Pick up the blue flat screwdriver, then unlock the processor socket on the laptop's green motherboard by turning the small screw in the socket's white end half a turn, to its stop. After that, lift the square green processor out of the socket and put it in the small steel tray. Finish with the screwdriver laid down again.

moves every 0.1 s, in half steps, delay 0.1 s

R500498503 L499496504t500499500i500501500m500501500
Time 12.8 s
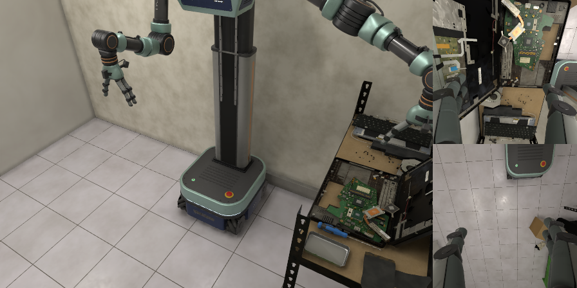C538 R394660537500600500586500449126t500425646i512574647m488574647e432628602 L642655441500600500414500551126t500575645i512426647m488426647e601575507

L498496503498500499500t500491500i500509500m500509500
L494496501498498499500t500488500i500512500m500512500
L491496498496494495500t500489500i500511500m500511500
L482496494495490491500t500491500i500511500m500511500
L473496489491488488500t500493500i500511500m500511500
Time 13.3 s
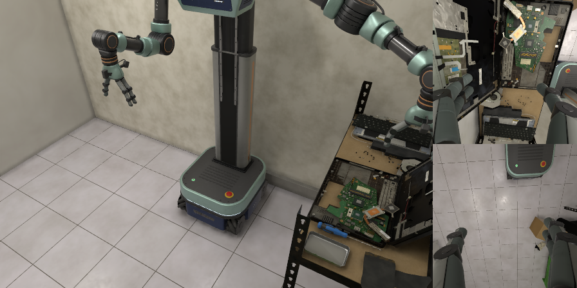C538 R395659537500600500586500449126t500425646i512574647m488574647e432628602 L641654440503600499412503548108t500563646i512438647m488438647e603575509

L464496485488484486500t500494500i500511500m500511500
L455494480486478482500t500494500i500511500m500511500
L446492476481474478500t500494500i500511500m500511500
L441488472477472477500t500493500i500511500m500511500
L434486472474470478500t500492500i500511500m500511500
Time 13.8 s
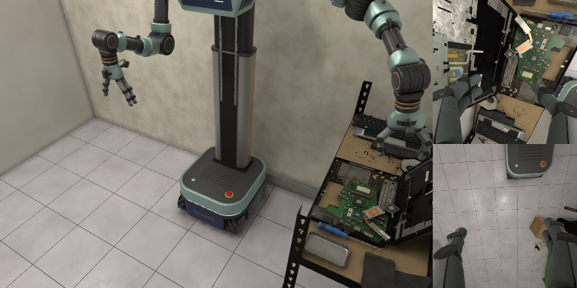C538 R395659537500600500586500449126t500425646i512574647m488574647e432628602 L630654434521597488408523530082t500554646i512454647m488454647e610565514

L432482470473470479500t500491500i500512500m500512500
L434478472471470478500t500491500i500511500m500511500
L434472472469472478500t500491500i500505500m500505500
L432468473469474478500t500491500i500505500m500505500
R498500503 L431466475467474480500t500489500
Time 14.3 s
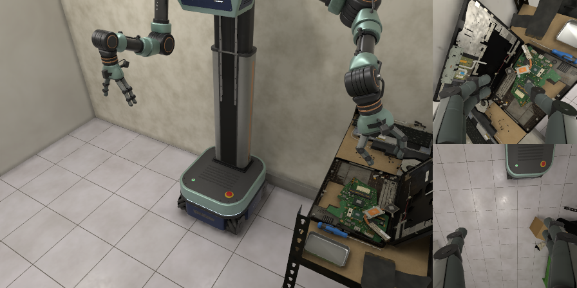C538 R395659537500600500586500449126t500425646i512574647m488574647e432628602 L613648426544586473411545498056t500541646i512468647m488468647e608572515

L428464475465474480500t500497499i500505499m500505499
L427460477465476480500t500488497i500511497m500511497
L426458478466478482500t500497499i500502499m500502499
L425456480463480482500t500490498i500505499m500505499
L421454482463482482500t500501501i500494501m500494501
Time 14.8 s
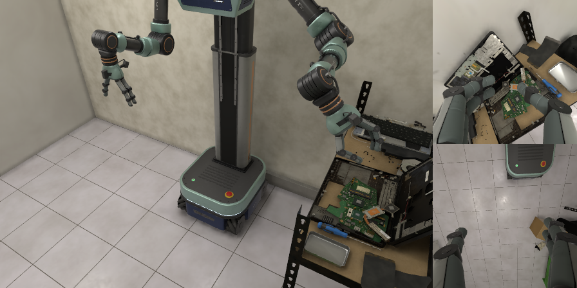C538 R394660537500600500586500449126t500425646i512574647m488574647e432628602 L595638418564567462423552464037t500530644i512475645m488475645e593596514

L423454486463482482500t500502501i500495501m500495501
L421452487464484485500
L435460490470488487500
L454470495477492490500
L477484497488496493500
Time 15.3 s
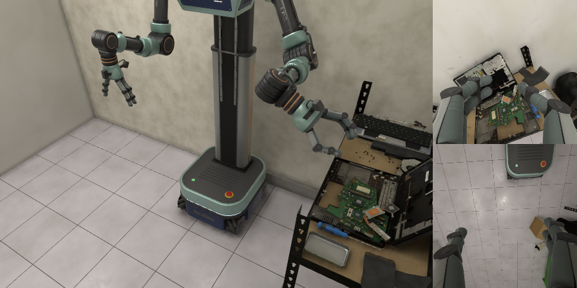C538 R394660537500600500586500449126t500425646i512574647m488574647e432628602 L576627414577546455436547439043t500531645i512470646m488470646e567612512

hold
L500496503
hold
hold
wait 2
L502496504
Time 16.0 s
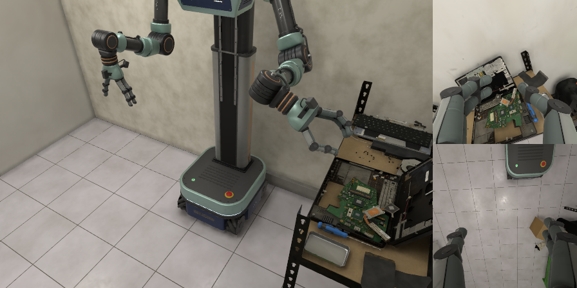C538 R394660537500600500586500449126t500425646i512574647m488574647e432628602 L574626414578542454438546436044t500531645i512470646m488470646e563613511

hold
hold
hold
R500502503 L499500504
R500508503e500510497 L499508504e497510500
R500518503e500520497 L499518502e498522499
